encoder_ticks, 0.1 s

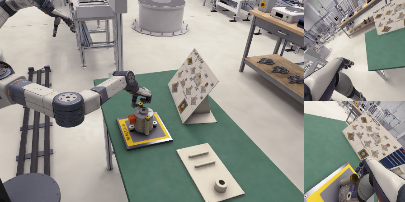R joints 98 77 -103 96 73 -52 32, 579 -461 981, 0 0 -100, 100 -10 0, 23, tips 16 20 106, 16 73 108, 6 44 74, -10 40 66, -21 40 59. L joints 116 34 -79 110 83 -98 74, 496 86 1226, 0 0 -100, -100 0 0, 96, tips 15 12 123, 21 -106 124, 4 -106 125, -13 -107 122, -28 -104 102. Torso joints 697. Camera -127 -1220 1714, 60 58 -56, 71 -70 4
3159,2922,880,3141,2876,1461,2410,23,16,20,106,16,73,108,6,44,74,-10,40,66,-21,40,59,3362,2440,1151,3302,2989,938,2895,96,15,12,123,21,-106,124,4,-106,125,-13,-107,122,-28,-104,102,697

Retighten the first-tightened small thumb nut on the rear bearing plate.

3159,2922,880,3141,2876,1461,2410,17,17,24,106,17,69,108,6,44,74,-10,40,66,-21,40,59,3362,2440,1151,3302,2989,938,2895,96,15,12,123,21,-106,124,4,-106,125,-13,-107,122,-28,-104,102,697
